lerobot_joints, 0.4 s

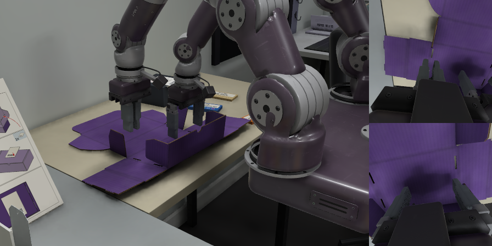R joints -23 29 28 89 -4 31 29, 450 -35 59, 6 -1 -100, -5 -100 1, 94. L joints -9 31 18 88 -1 40 7, 500 120 108, 5 0 -100, -6 -100 -1, 11. Torso joints 649. Base. Camera -216 809 543, 57 -72 -40, -79 -62 -1
{"right_j1.pos": -22.6, "right_j2.pos": 28.8, "right_j3.pos": 28.2, "right_j4.pos": 89.5, "right_j5.pos": -3.9, "right_j6.pos": 30.7, "right_j7.pos": 28.8, "right_grip.pos": 100, "left_j1.pos": -9.2, "left_j2.pos": 30.9, "left_j3.pos": 18.2, "left_j4.pos": 88.1, "left_j5.pos": -1.0, "left_j6.pos": 40.0, "left_j7.pos": 6.7, "left_grip.pos": 12, "t1.pos": 649.3, "forward.pos": 0.0, "left.pos": 0.0, "turn_left.pos": 0.0}

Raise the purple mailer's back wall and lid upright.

{"right_j1.pos": -23.9, "right_j2.pos": 35.0, "right_j3.pos": 28.9, "right_j4.pos": 85.9, "right_j5.pos": -0.3, "right_j6.pos": 30.5, "right_j7.pos": 26.9, "right_grip.pos": 100, "left_j1.pos": -7.9, "left_j2.pos": 47.5, "left_j3.pos": 11.0, "left_j4.pos": 66.7, "left_j5.pos": -1.7, "left_j6.pos": 45.8, "left_j7.pos": 5.6, "left_grip.pos": 2, "t1.pos": 649.4, "forward.pos": -0.1, "left.pos": 0.0, "turn_left.pos": 0.0}
